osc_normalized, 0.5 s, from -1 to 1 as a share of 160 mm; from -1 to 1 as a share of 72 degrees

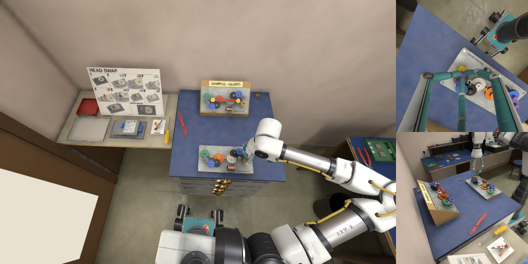R 436 -211 74, -1 0 -100, -16 99 0, 9, tips 0 -8 198, 10 7 199, -10 6 199. Base. Camera 111 1 907, 47 7 -88, 13 -99 0

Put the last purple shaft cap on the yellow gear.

[-0.004, -0.016, -0.021, 0.000, 0.000, 0.000, 1.00, 0.000, -0.005, 0.008, -0.006, 0.005, 0.000, 0.006, 0.006, 0.000, 0.000, 0.000, 0.000]
